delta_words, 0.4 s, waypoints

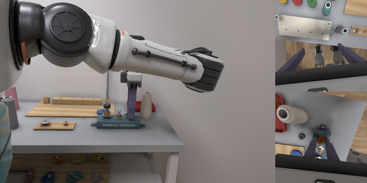R -9 269 730, 0 100 0, 12 0 -99, 32. L -520 109 557, 0 100 0, 93 0 38, 128. Base. Camera 316, 2 24 97, 100 -6 0

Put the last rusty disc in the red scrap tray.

R up 65 away 2 close 6
